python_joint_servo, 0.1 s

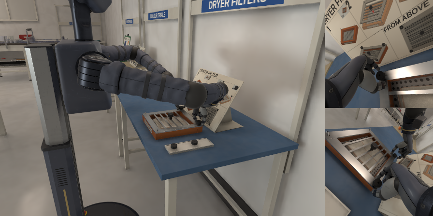R joints 77 25 -91 66 118 -65 -73, 571 -60 919, 0 0 -100, -23 97 0, 22, tips 15 21 125, 15 73 126, 7 43 74, -10 40 66, -22 39 59. L joints 89 38 -112 104 44 -70 100, 574 171 920, 0 -1 -100, -95 -30 0, 22, tips 15 -21 124, 15 -73 126, 7 -43 74, -10 -40 66, -22 -39 59. Torso joints 742. Base. Camera 34 -962 1388, 32 88 -36, 94 -34 0
right.servo_j([1.344, 0.435, -1.583, 1.147, 2.056, -1.135, -1.277])
right.gripper.move(0.022)
right.move_thumb(0.015, 0.021, 0.125)
right.move_index(0.015, 0.073, 0.126)
right.move_middle(0.007, 0.043, 0.074)
right.move_ring(-0.010, 0.040, 0.066)
right.move_little(-0.022, 0.039, 0.059)
left.servo_j([1.559, 0.660, -1.959, 1.819, 0.765, -1.216, 1.752])
left.gripper.move(0.022)
left.move_thumb(0.015, -0.021, 0.124)
left.move_index(0.015, -0.073, 0.126)
left.move_middle(0.007, -0.043, 0.074)
left.move_ring(-0.010, -0.040, 0.066)
left.move_little(-0.022, -0.039, 0.059)
torso.move(0.742)
base.move(0.000, 0.000, 0.000)

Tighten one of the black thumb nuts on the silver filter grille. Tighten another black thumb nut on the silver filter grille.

right.servo_j([1.350, 0.261, -1.574, 0.863, 2.092, -1.455, -1.728])
right.gripper.move(0.023)
right.move_ring(-0.010, 0.041, 0.065)
left.servo_j([1.540, 0.521, -1.937, 1.709, 0.896, -1.485, 2.093])
left.move_thumb(0.015, -0.020, 0.124)
torso.move(0.745)
